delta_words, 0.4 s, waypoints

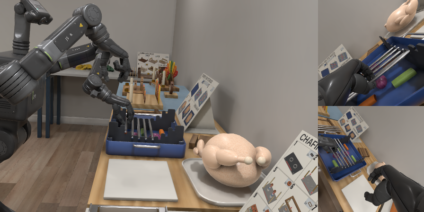R -141 167 1156, 0 100 0, 88 0 48, 32, tips 15 23 124, 23 71 125, 7 70 126, -10 40 66, -21 39 60. L -117 405 1488, 31 95 2, -95 31 -1, 7, tips 15 -36 125, 21 -58 125, 4 -58 126, -12 -56 121, -28 -54 109. Base. Camera 1349, 2 21 98, 100 -8 0

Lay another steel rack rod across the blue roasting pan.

R right 0 tipaway 0 close 1t500501500i500500500m500499500l500500500 L down 4 near 1 tipaway 1 open 2t500502500i500498500m500498500r500498500l500499500 B500500500
